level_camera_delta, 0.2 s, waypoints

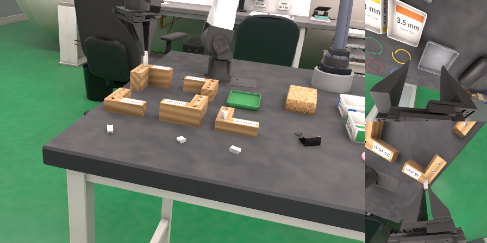R -72 207 873, 5 100 2, -86 5 -51, 9. L 658 178 530, -2 100 -2, 100 1 -9, 75. Camera 287, 3 40 92, 100 -8 0

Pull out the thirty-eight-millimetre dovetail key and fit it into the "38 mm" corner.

R501509500499500503496
